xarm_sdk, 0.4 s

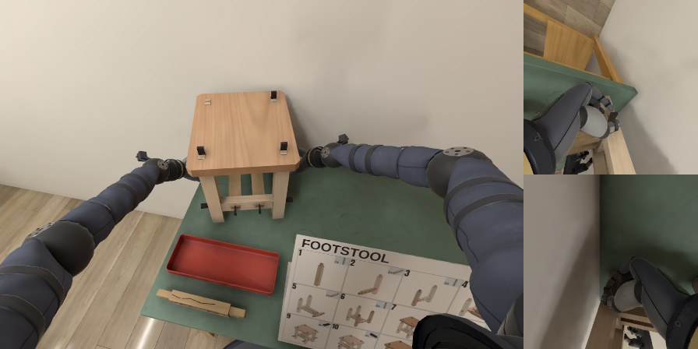R 717 -220 79, 81 57 -10, -8 -6 -99, 10, tips 15 29 124, 15 65 126, 6 43 74, -10 40 66, -21 39 60. L 752 60 78, 70 -71 -5, 4 -3 100, 11, tips 15 -28 124, 15 -65 125, 6 -43 74, -10 -40 66, -22 -39 59. Base. Head -11 51. Camera 125 -15 711, 62 -13 -77, -20 -98 0
right.set_servo_cartesian([717.4, -219.9, 79.3, -96.0, -0.2, -54.9])
right.set_gripper_position(90)
right.move_thumb(15.2, 28.7, 124.4)
right.move_index(15.0, 64.8, 125.7)
right.move_middle(6.3, 43.0, 73.8)
right.move_ring(-9.8, 39.9, 66.5)
right.move_little(-21.5, 39.2, 59.6)
left.set_servo_cartesian([752.4, 60.5, 77.8, 92.9, 0.4, 44.8])
left.set_gripper_position(95)
left.move_thumb(15.2, -28.4, 124.1)
left.move_index(15.0, -64.6, 125.3)
left.move_middle(6.4, -43.5, 74.2)
left.move_ring(-9.7, -40.2, 65.7)
left.move_little(-21.6, -39.4, 59.3)
base.move(0.0, 0.0, 0.0)
head.move(-11.4, 50.8)

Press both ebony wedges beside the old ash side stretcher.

right.set_gripper_position(27)
right.move_thumb(15.2, 33.7, 124.4)
right.move_index(16.0, 58.8, 125.7)
right.move_middle(6.1, 43.1, 74.0)
right.move_little(-21.3, 39.2, 59.7)
left.set_servo_cartesian([752.8, 61.4, 77.6, 92.9, 0.4, 44.9])
left.set_gripper_position(35)
left.move_thumb(15.2, -33.4, 124.1)
left.move_index(16.0, -59.6, 125.3)
left.move_middle(6.4, -43.4, 74.2)
left.move_ring(-9.6, -40.2, 65.4)
left.move_little(-21.5, -39.4, 59.3)
